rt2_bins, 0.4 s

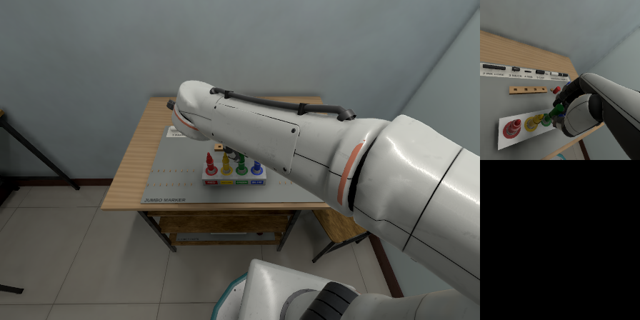R 414 280 958, 2 0 -100, 91 -42 2, 16, tips 22 49 175, 35 91 179, 9 83 176, -15 61 79, -32 59 72. Camera 14 177 1435, 61 16 -77, 26 -97 0

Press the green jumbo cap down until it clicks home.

0 128 128 132 128 128 128 209 128 125 129 128 127 127 128 131 129 128 126 131 128 126 132
